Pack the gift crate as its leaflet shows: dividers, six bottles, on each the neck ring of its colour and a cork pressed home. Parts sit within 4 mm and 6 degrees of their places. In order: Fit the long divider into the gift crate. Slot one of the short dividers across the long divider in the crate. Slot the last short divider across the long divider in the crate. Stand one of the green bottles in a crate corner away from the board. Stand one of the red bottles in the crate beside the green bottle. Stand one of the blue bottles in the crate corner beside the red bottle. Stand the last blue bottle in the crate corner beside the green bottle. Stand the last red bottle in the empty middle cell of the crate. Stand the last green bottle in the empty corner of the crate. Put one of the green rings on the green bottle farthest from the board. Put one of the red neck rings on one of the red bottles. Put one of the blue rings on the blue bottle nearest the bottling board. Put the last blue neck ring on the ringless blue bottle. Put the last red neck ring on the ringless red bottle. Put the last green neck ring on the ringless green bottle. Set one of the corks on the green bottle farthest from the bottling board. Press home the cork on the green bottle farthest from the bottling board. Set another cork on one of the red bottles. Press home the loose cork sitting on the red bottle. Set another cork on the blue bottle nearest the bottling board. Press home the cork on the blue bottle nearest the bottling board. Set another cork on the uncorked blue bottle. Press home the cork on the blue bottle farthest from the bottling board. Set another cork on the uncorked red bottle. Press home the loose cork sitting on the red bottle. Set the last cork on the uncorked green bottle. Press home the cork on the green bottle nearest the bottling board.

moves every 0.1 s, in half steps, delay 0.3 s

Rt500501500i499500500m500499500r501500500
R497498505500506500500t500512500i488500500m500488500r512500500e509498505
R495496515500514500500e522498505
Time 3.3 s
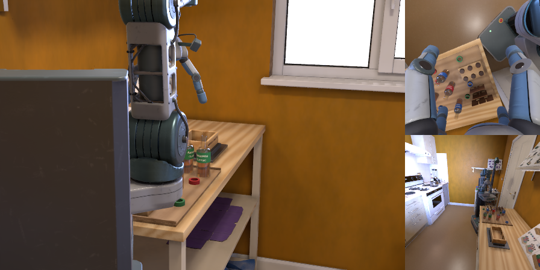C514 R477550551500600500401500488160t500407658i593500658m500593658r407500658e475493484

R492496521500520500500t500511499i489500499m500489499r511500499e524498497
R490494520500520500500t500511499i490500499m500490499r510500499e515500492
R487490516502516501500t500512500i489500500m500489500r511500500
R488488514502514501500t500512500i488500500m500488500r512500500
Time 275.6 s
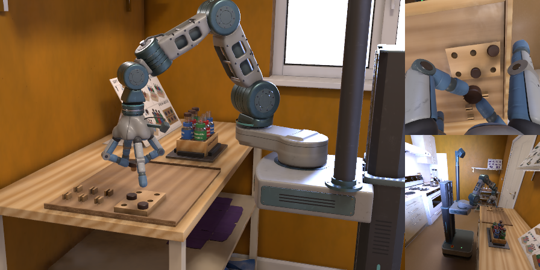C514 R455603573500600500407499464024t500479627i606500652m500521626r395500652e510501596

R537472600501492498500
R537472600501492498500t500504497r503500502
R537472600500492500500
R536470601502492501500
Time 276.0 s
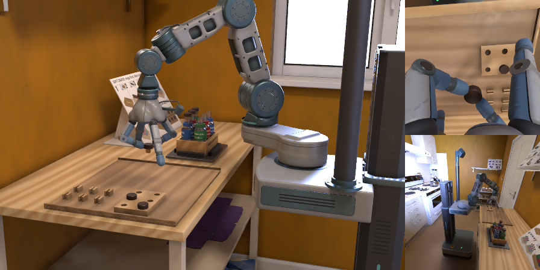C514 R463597594500600499409500458024t500479627i609500650m500521626r398500654e523497609

R536470601503492499500t500503498r500500499
R537472600501492498500
R537474600501494498500
R537474600500494500500r503500501
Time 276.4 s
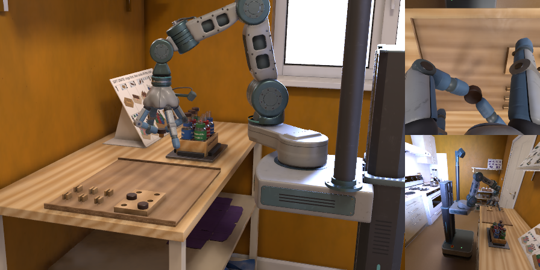C514 R471591615499600500412499452023t500479626i609500650m500521626r400500655e535495617

R536476601500492500500e534502531
R538478602503492499500
R540482603503492499500
R536484601502492501500
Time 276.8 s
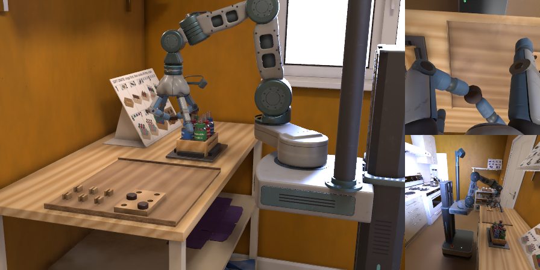C514 R479585636500600499415499448023t500479626i609500650m500521626r401500655e544494623

R538490602500492500500
R537492604501492498500
R537494604503492499500
R538496602502494501500
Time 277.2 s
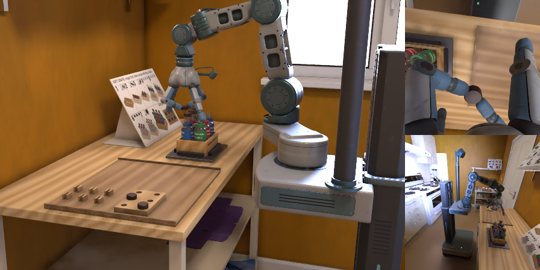C514 R487581658499600499418499442023t500479626i609500650m500521626r403500656e549494629

R540496603502494501500
R539496605501492498500
R537496604501492498500
R538496602502492501500
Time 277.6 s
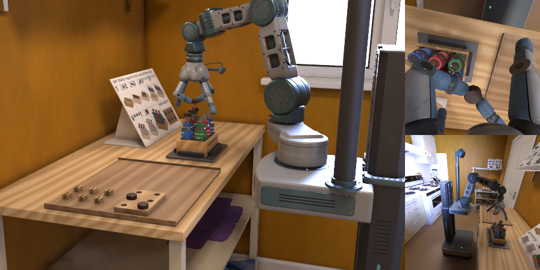C514 R495580680500600499422499438023t500479626i609500650m500521626r403500656e550496636

R536496597502492501500
R532502583502492501500
R520522562503492499500
R514538539503494499500
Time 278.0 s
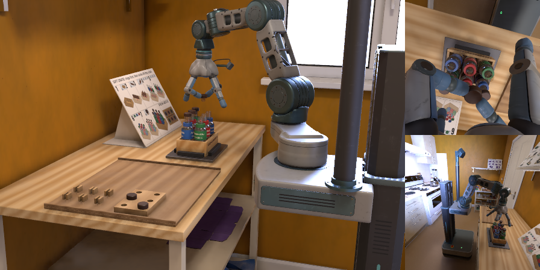C514 R503579702500600499426499433023t500479626i609500650m500521626r403500656e549500647

R507542517502494501500e501514521
R500536504502494501500e505510512
R500522500e503506504
hold
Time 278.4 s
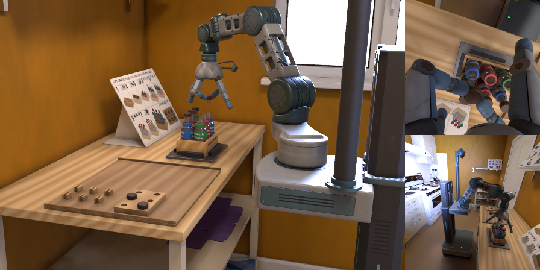C514 R507584714500600499430500429023t500479626i609500650m500521626r403500656e548505656

hold
hold
R499500497
R500504496
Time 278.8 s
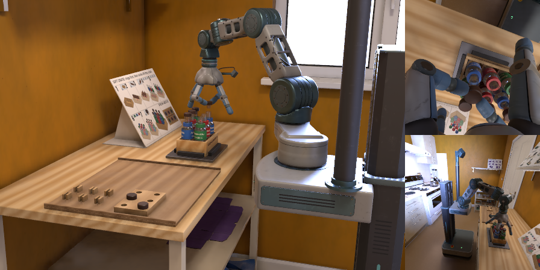C514 R507588714500600500431500427023t500479626i609500650m500521626r403500656e548506657

R500506496
R499508497
R499510497
R501512498
R500512500
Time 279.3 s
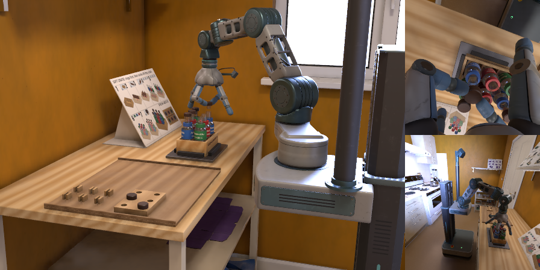C514 R507589714500600500431500427023t500479626i609500650m500521626r403500656e548506657

R500512500
R500512500
R500512500
R500512500
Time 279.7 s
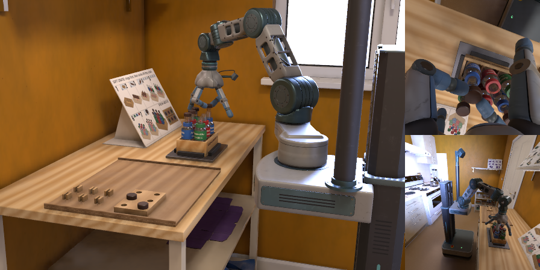C514 R507591713500600500431500427023t500479626i609500650m500521626r403500656e548506657

R500510500
R500506500
hold
hold
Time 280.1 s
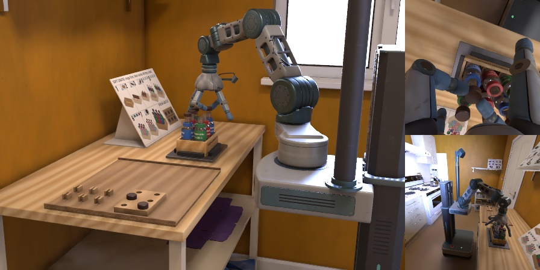C514 R507594713500600500431500427023t500479626i609500650m500521626r403500656e548507658

Rm500496497
Rt500501499m500498499
Rt500499500m500501500
Rt500497500m500503500
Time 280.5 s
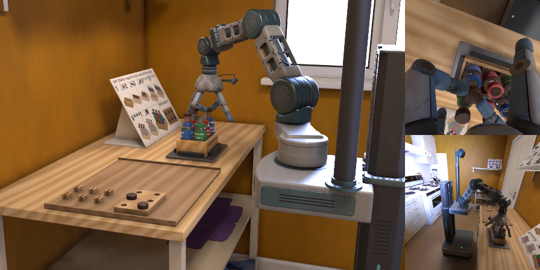C514 R507595713500600500431500427024t500479626i609500650m500521626r403500656e548507658

Rt500497500
hold
Ri504500497m500501500r492500496
R500488500t500499500i507500495m500501500r486500492
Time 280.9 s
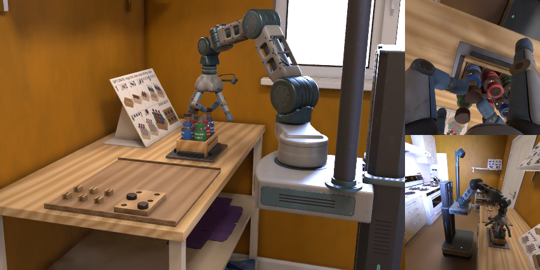C514 R507595713500600500431500427027t500477627i609500650m500523627r403500656e548507658

R501472498t500499501i507500494r485500491
R501472498i508500494r483500489
Ri507500494m500501501r487500491
Ri506500495r491500493
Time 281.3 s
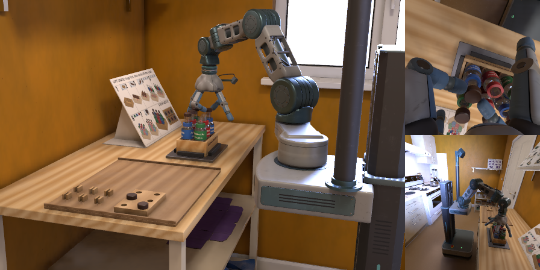C514 R507594713500600500431500427031t500475627i612500648m500525627r396500652e548507658

Ri505500495r495500495
R500498500t500502500m500498500
Rt500505500m500495500
Rt500505500m500495500
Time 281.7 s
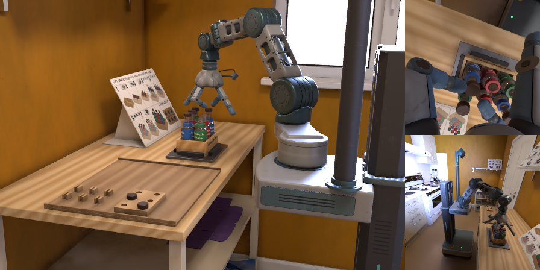C514 R507590713500600500431500427032t500474628i620500641m500526627r379500641e548506657

Rt500505500m500495500
Rt500505500m500495500
Rt500501500m500499500
Rt500503498i499500501m500496497r501500501
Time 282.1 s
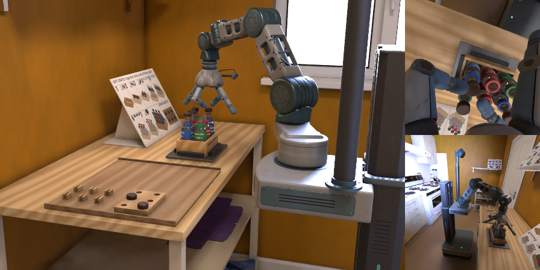C514 R507590713500600500431500427025t500479628i624500639m500522628r376500639e548506657

Rt500501499i500500499m500499499r500500499
Rt500504497i498500501m500494496r501500501
Rt500506495i494500505m500491493r506500505
Rt500500502i497500502m500500502r501500501
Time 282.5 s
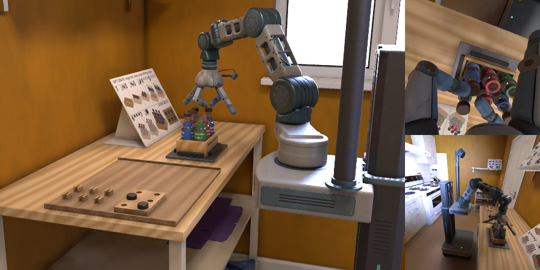C514 R507590713500600500431500427016t500483627i623500639m500518626r377500639e548506657

R500504500i503500498m500503504r498500498
R502508501
R502516501t500499501
R500524500
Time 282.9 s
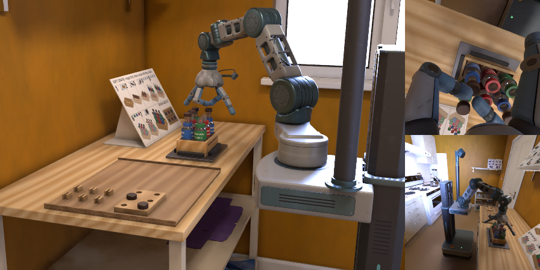C514 R507590713500600500431500427008t500486625i619500642m500513624r379500641e548506657

R498528499
R498536499
R500536500m500502504
R499534497t500499503i499500501m500500503r501500501
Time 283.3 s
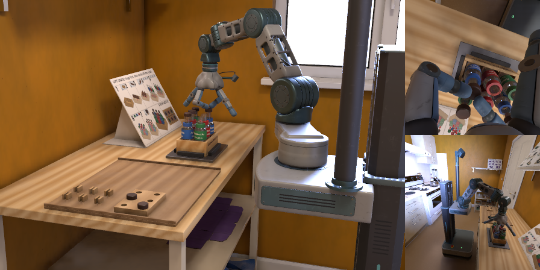C514 R508593713499600501431500427010t500485625i624500638m500515625r376500638e548506657

R499534497t500501502i496500503m500497501r505500505
R499532497t500503501i493500506m500493498r507500506
R497508496t500502501i493500506m500494498r507500506
R494474495t500500503i493500505m500496501r507500505
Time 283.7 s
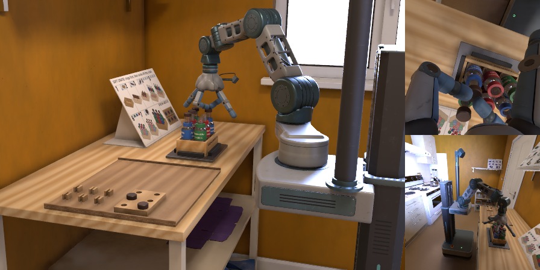C514 R508594714499600501431500428007t500487622i624500638m500513621r377500639e548507658

R496464495t500497505i493500505m500501504r507500505
Rt500494506i508500493m500508507r492500493
R502494501i510500492m500508506
hold
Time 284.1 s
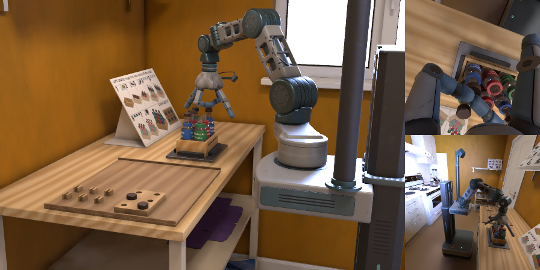C514 R507591714500600500431500427000t500490622i615500645m500508621r385500646e548506657

hold
hold
R498482495500498500500t500489500m500511500
R496464487500496500500t500487500m500513500
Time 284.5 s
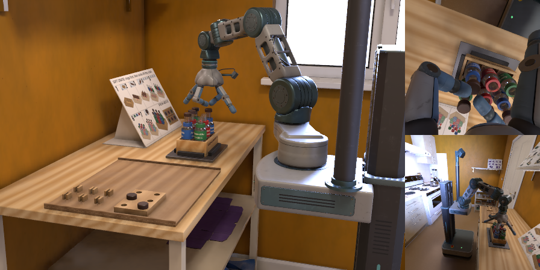C514 R507589713500600500431500427012t500485627i624500639m500515627r377500639e548506656

R483460458500494500500m500511500
R470472426500494500500
R462486402500494500500
R461496395500494500500
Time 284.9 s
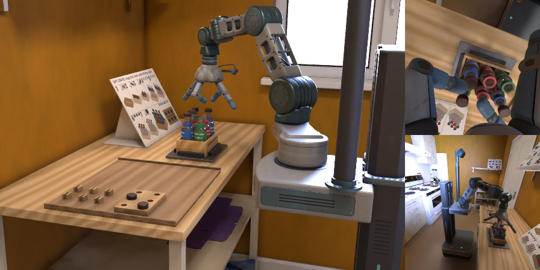C514 R507585711500600500432500426032t500474628i624500638m500525627r376500638e549505655

R460504392498494499500
R459506392498492499500
R459508392498492499500
R460508392498494499500
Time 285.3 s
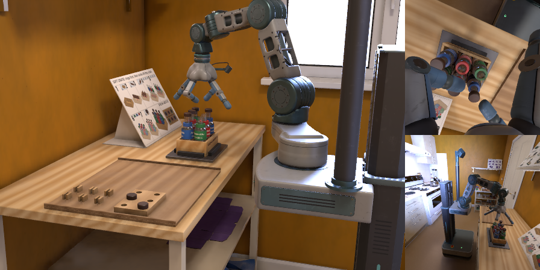C514 R499582691500600501436500423038t500472628i624500638m500529627r376500638e550499644

R460508392497494501500
R459508392497492501500
R459512392498492499500
R460514394498494499500
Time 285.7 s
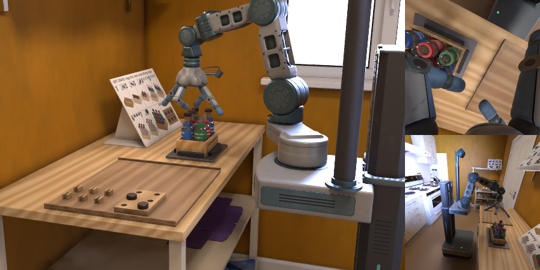C514 R490584668500600501440501420038t500472628i624500638m500529627r376500638e549496634

R460518394500494500500e480502481
R460520394499494502500
R461522395497494501500
R460524394498492499500
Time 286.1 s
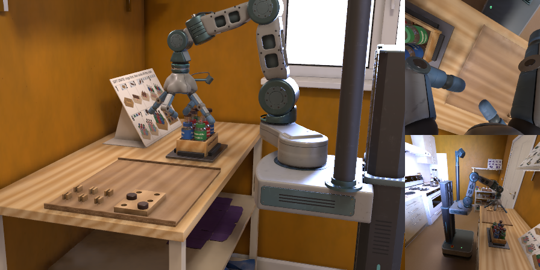C514 R482586645500600500444500417038t500472628i624500638m500529627r376500638e547494627

R460526394498492499500
R461526395499494502500
R461526395499494502500
R461526395500492500500
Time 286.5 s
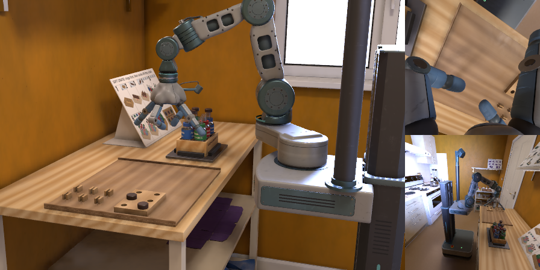C514 R473591623500600500448501415038t500472628i624500638m500529627r376500638e540495622

R460526394498492499500
R459526396497494501500
R460528397499494502500
R462530398499492502500
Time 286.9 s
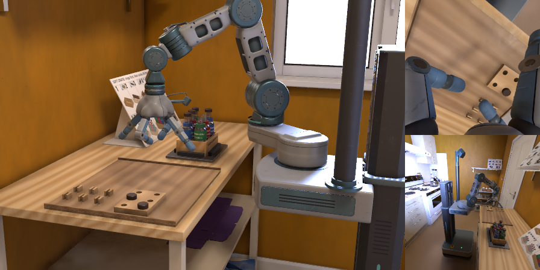C514 R465597601501600501452501412038t500472628i624500638m500529627r376500638e528497614

R464536403499492502500
R468540417500494500500
R479540444500494500500
R489534470
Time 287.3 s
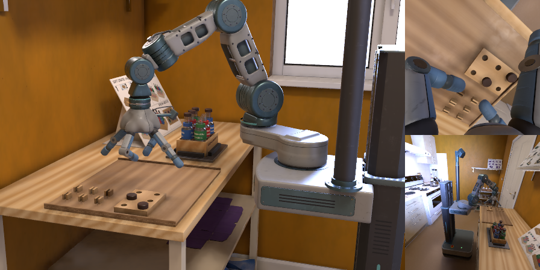C514 R457603579500600500456500410038t500472628i624500638m500529627r376500638e516500603

R496520491
hold
hold
hold
